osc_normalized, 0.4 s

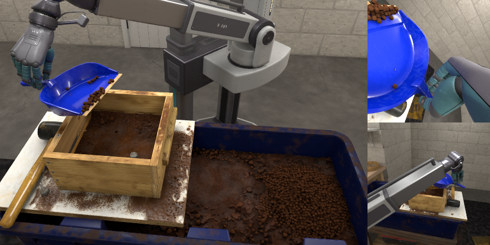R 12 -776 331, -16 -14 -98, 62 -79 1, 16, tips 15 31 122, 17 63 122, 4 62 123, -12 52 118, -28 59 108. Camera 745 -896 781, -57 46 -68, 63 78 -1

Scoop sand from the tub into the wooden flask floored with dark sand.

[-0.040, -0.023, 0.001, -0.010, 0.005, -0.001, 0.98, 0.000, 0.000, 0.000, 0.000, 0.000, 0.000, 0.000, 0.000, 0.000, 0.000, 0.000, 0.000, 0.000, 0.000, 0.000]
